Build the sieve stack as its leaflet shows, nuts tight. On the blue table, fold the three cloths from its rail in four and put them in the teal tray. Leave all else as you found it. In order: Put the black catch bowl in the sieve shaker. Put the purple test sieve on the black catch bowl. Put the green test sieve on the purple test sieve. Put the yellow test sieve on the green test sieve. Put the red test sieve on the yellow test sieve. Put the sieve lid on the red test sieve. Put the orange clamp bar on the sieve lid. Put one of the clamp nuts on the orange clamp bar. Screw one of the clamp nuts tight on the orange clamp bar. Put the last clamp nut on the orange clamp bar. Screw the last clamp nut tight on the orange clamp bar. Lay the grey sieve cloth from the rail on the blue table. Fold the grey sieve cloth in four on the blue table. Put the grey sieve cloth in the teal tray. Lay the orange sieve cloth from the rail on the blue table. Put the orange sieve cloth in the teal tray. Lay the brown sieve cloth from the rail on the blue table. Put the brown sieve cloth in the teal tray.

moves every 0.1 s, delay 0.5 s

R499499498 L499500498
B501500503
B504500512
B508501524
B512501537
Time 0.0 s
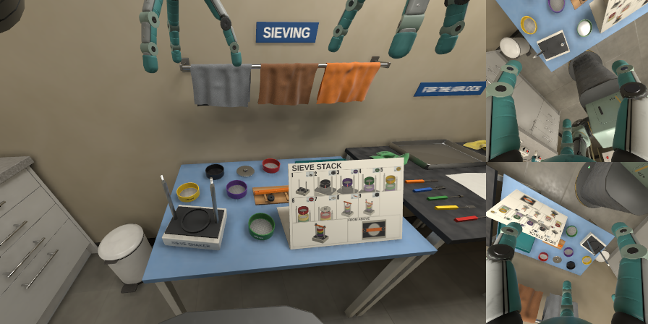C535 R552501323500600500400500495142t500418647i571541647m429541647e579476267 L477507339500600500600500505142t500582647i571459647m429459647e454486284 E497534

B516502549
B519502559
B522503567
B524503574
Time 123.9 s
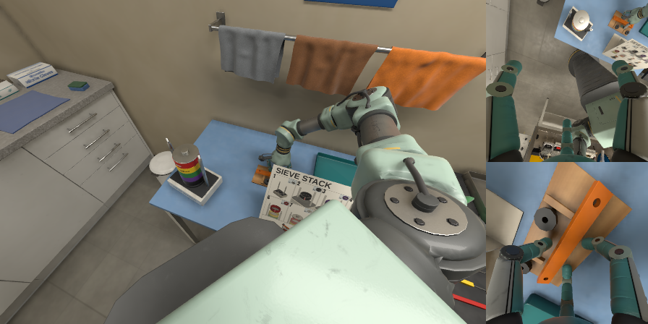C553 R541677368496599487532514594052t500467647i529517647m470517647e583568343 L426500317500600500585500553142t500582647i571459647m429459647e432479257 E468552

Rt500512495i493494495m507494495
Rt500521492i490492492m509493492
R500500498t500525490i487489489m512490490
Ri490488492
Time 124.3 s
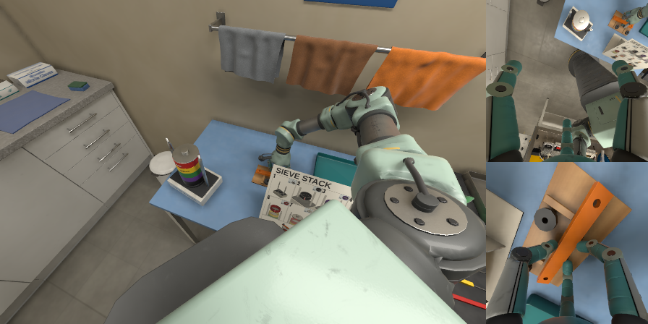C553 R541677368496599487532514594032t500474649i519513648m480513648e583568344 L426500317500600500585500553142t500582647i571459647m429459647e432479257 E468552

Rt500520491i491489493m510489493
Ri493489495m507489495
hold
hold
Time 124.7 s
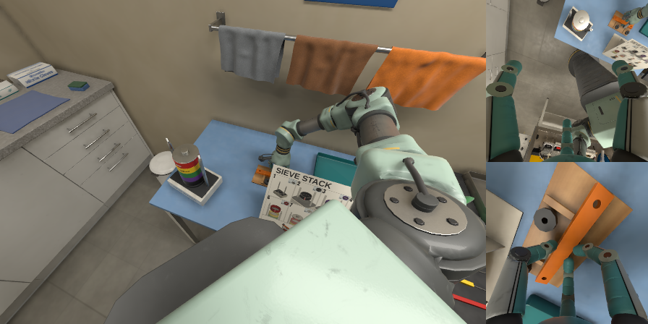C553 R541677368496599487532514594021t500476648i510512643m489511644e582569343 L426500317500600500585500553142t500582647i571459647m429459647e432479257 E468552

R500497499
R500495498
R500492498
R500491498i495487494m506488494
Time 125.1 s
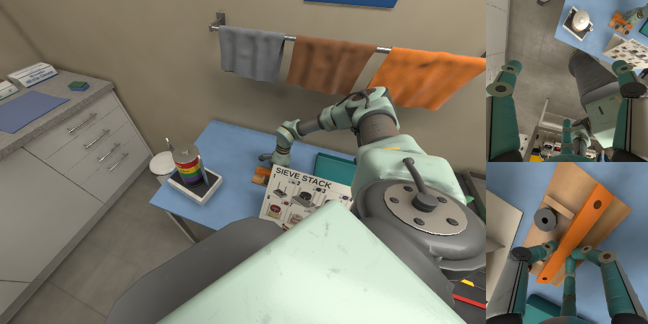C553 R541677368496599487532514594019t500476647i508512642m492512643e582569344 L426500317500600500585500553142t500582647i571459647m429459647e432479257 E468552

R500492499
hold
hold
hold
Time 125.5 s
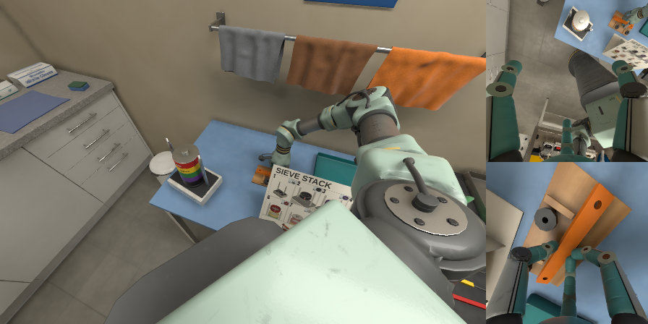C553 R541676368496599487531514594019t500477647i507512643m492512643e583568343 L426500317500600500585500553142t500582647i571459647m429459647e432479257 E468552

Rt500519492m505487494
hold
hold
hold
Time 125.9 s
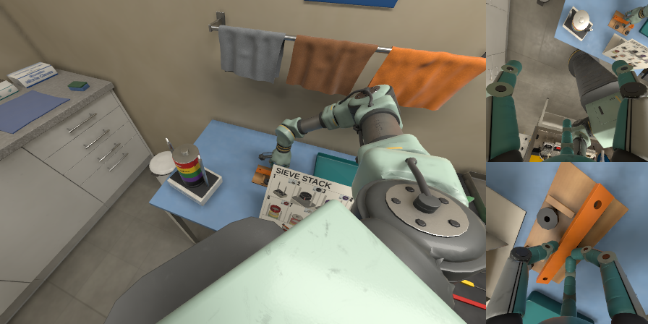C553 R541675368496599487532514594019t500476647i507512643m492512643e583567343 L426500317500600500585500553142t500582647i571459647m429459647e432479257 E468552

hold
hold
hold
Ri495486494m505486494
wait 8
Ri496485494m504485494
hold
hold
hold
hold
R499490498
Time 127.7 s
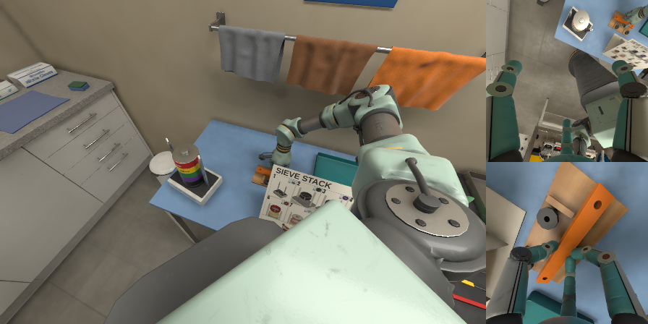C553 R541675368496599487532514594018t500476647i507512643m492511643e583567343 L426500317500600500585500553142t500582647i571459647m429459647e432479257 E468552

R499480498
R498468499
R496462499
R490459500501501500500
R483460501502501499500
R477462503503502499500i497485495m503485495
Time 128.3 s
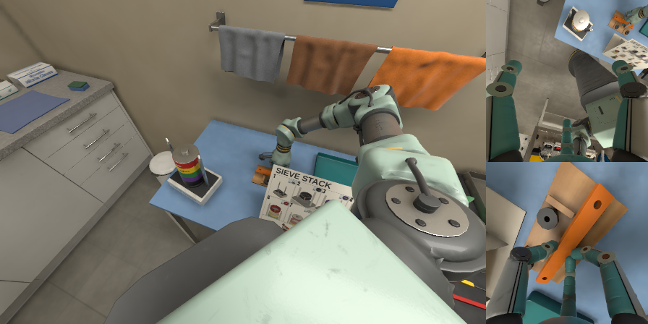C553 R541673368496599487532514594018t500476648i507512643m492511643e584566343 L426500317500600500585500553142t500582647i571459647m429459647e432479257 E468552

R474464504503502499500
R472465504503503499500
R472465504503502499500
R472465503503502499500
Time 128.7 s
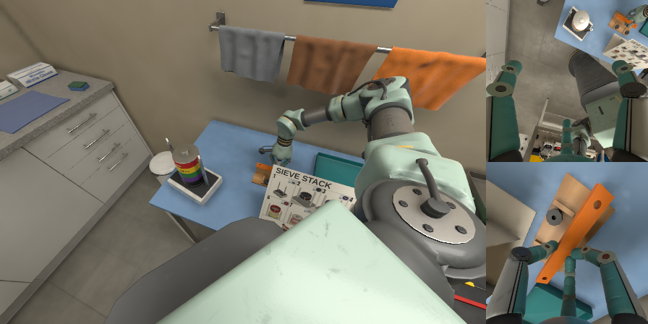C553 R539661368496599488532513594018t500476648i507511643m492511643e587559342 L426500317500600500585500553142t500582647i571459647m429459647e432479257 E468552

R472465504503502499500
R471466503503503499500
R470467504504503498500
R469468503504503498500e474482509
